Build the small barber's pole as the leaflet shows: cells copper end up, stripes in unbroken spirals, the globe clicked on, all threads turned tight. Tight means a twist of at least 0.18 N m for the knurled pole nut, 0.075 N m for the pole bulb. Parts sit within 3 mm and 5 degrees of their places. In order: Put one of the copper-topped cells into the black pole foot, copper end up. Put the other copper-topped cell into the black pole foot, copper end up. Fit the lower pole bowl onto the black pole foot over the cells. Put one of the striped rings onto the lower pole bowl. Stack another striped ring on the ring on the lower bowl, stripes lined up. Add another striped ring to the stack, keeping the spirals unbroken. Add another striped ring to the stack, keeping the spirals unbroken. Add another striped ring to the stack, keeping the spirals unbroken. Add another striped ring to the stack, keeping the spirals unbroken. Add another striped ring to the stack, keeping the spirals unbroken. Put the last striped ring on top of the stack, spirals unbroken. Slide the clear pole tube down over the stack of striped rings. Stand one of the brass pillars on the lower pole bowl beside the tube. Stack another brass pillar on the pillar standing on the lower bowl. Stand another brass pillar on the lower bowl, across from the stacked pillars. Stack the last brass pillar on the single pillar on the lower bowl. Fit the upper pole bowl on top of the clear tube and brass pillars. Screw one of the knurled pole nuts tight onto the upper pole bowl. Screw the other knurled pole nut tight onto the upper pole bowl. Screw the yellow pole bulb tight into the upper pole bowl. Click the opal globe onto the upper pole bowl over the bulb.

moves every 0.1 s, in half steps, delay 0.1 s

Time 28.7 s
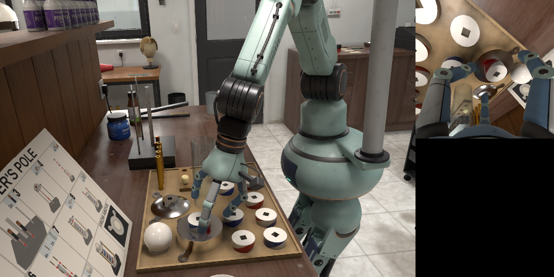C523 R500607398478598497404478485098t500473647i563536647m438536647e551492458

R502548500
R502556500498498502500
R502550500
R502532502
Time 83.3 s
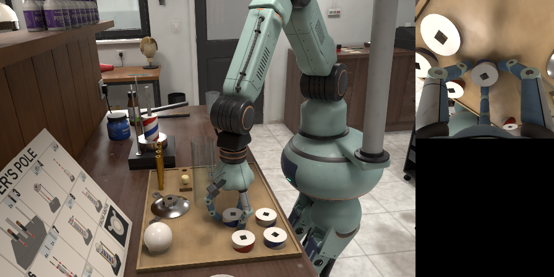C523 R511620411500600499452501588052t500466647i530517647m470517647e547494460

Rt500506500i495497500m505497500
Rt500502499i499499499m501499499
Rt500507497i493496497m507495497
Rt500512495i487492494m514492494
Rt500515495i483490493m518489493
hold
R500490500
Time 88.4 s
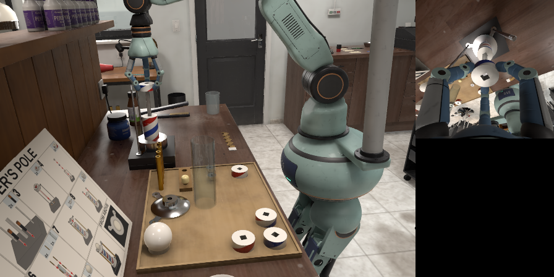C523 R449563507500600500581500559044t500471647i526516646m474516646e535487506

R500566500
R500566502
R500562502
R500550502
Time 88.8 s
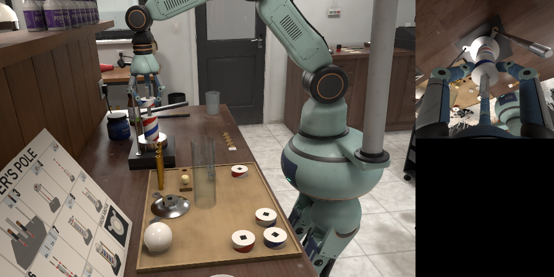C523 R449576507500600500581500559044t500471646i526516646m474516646e533489506

R500532502
R500514502
hold
R500500500
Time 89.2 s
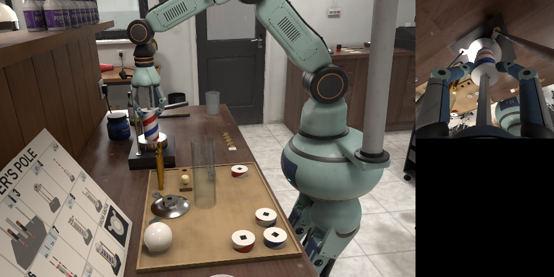C523 R449584507500600500581500559044t500471647i526516646m474516646e531491506

hold
Rt500510497i487493496m513493495
Rt500503499i496497499m505497499
Rt500499500i501500500m499500500
Rt500497500i503502500m497501500
Rt500495500i504503500m496503500
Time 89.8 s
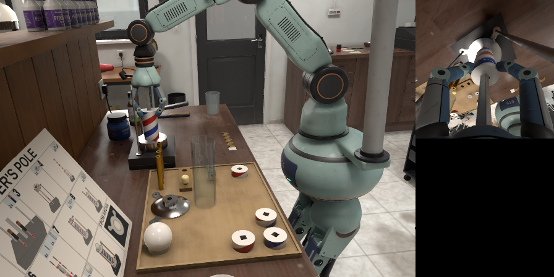C523 R449584507500600500581500559046t500470647i527516646m473516647e531490506

Rt500492500i506504500m494504500
Rt500494500i504502500m496502500
Rt500497500
hold
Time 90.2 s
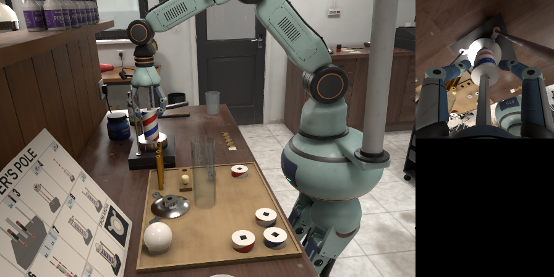C523 R449584507500600500581500559060t500462647i532519646m468519647e531490506

Rt500501500
R500496500
R502472500500496500500
R510448501500490500500
R540440500500482500500
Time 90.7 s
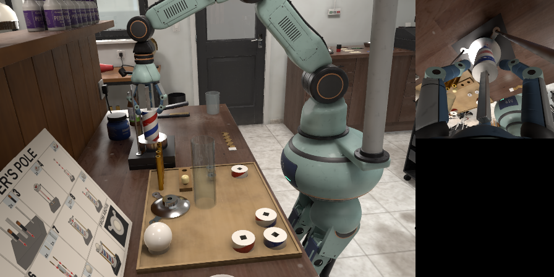C523 R449580507500600500580500560060t500462647i533519646m467519647e532490506

R570446496500474500500
R587464481500468500500
R592488463502466500500
R585508446502464500500
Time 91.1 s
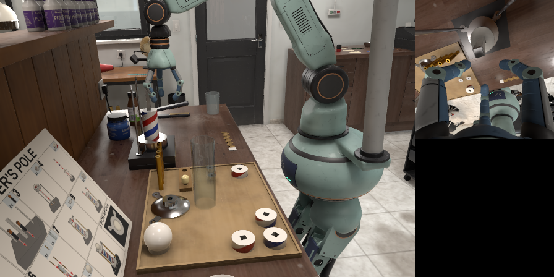C523 R464570504499600500566501575060t500462647i533519646m467519647e546480505

R581516434500462498500
R574522428500460498500
R568524426500460498500
R568526424500458498500
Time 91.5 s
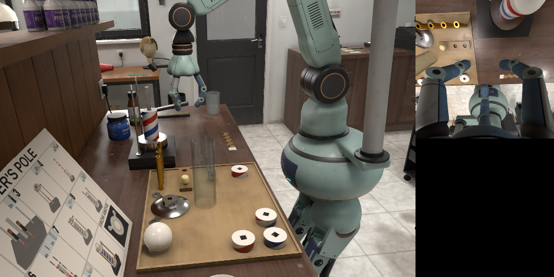C523 R482574490499600501541500591060t500462647i533519646m467519647e559474502

R568526424498458498500
R568526422498458498500
R566526424498458498500
R566526424498458498500
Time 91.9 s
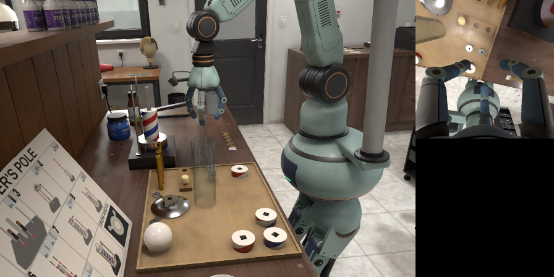C523 R497580473499600501509499600060t500462647i533519646m467519647e567472500

R566526424500456500500
R566526424500456500500
R568526424498458498500
R568526422498458498500
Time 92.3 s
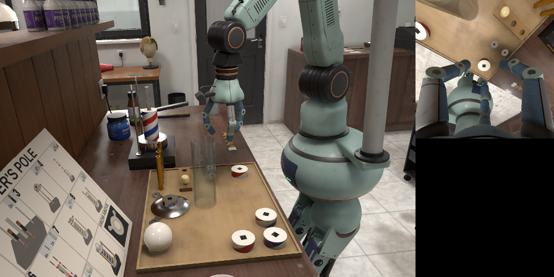C523 R512585457499600501476499597060t500462647i533519646m467519647e570471497

R566526422498458498500
R566526422498458498500
R566526420498460498500
R560528419498462498500
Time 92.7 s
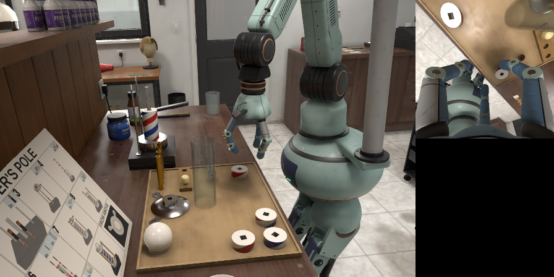C523 R526591440499600501447499585060t500462647i533519646m467519647e570472492

R552530413498462498500
R525530409498464498500
R499534408498468498500
R478548421498470500500
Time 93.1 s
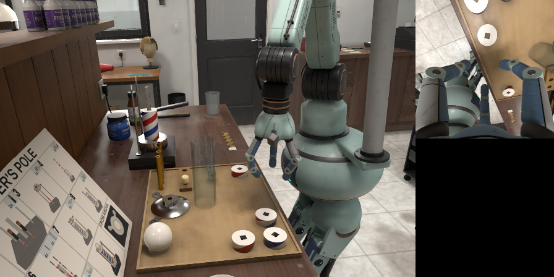C523 R535597421499600500425499566060t500462647i533519646m467519647e568475480

R467560440498472500500
R474560465498482500500
R487552489498492500500
R496530498
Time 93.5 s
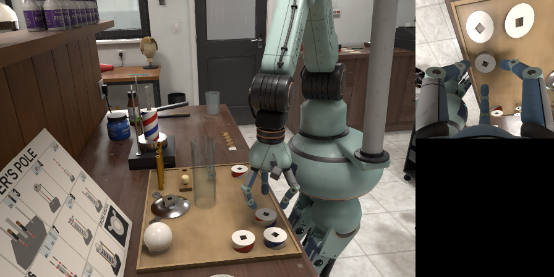C523 R530610410500600500415500552060t500462647i533519646m467519647e560484465

R498510500
hold
hold
R500516500
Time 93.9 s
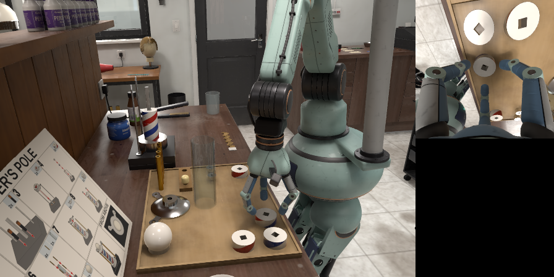C523 R530612410500600500415500552060t500462647i533519646m467519647e558486463

R500532500
R500536500
R500532500500498500500
R500520502
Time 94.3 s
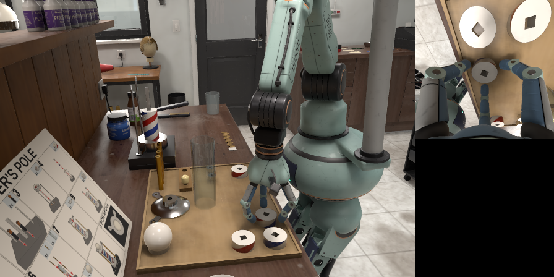C523 R530618410500600500414500552060t500462647i533519646m467519647e557488461

hold
R500500500
hold
Rt500506500i496497500m505497500
hold
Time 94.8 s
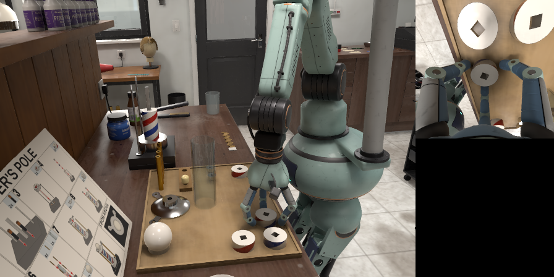C523 R530620410500600500414500551060t500463647i533519646m467519647e556489459

Rt500506500i496497500
Rt500506500i496498500m505497500
Rt500506500i496498500
Rt500501500i496498500m501500500
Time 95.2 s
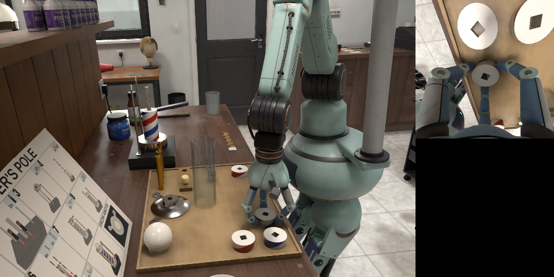C523 R530620410500600500414500551047t500470647i528516647m472516647e556489459

Rt500505498i494497498m506496498
Rt500510496i488493496m513492495
R500498500t500515494i483490493m518489492
R500482500
R502462502500502500500m517490493
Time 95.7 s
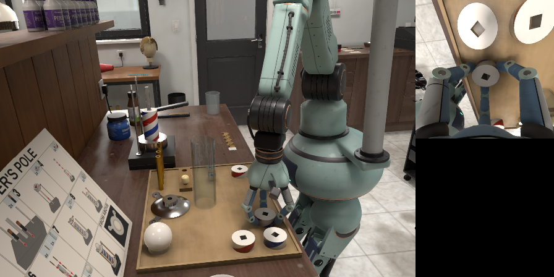C523 R530620410500600500414500551044t500472646i527516646m473515646e556489459

R511440515500506500500
R522428535500512500500
R527436563500516500500
R520450581500518500500
